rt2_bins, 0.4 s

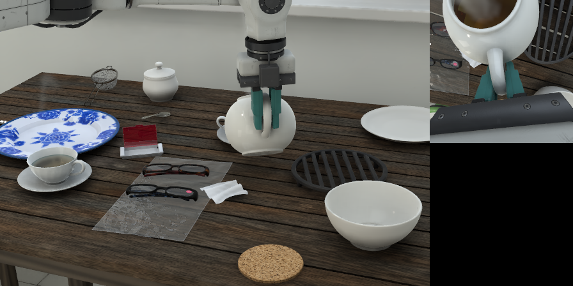R 878 -336 136, 0 1 -100, 46 -89 0, 19. Camera -238 -714 618, 84 36 -41, 38 -93 -4

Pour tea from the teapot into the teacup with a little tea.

0 128 128 128 128 128 128 255
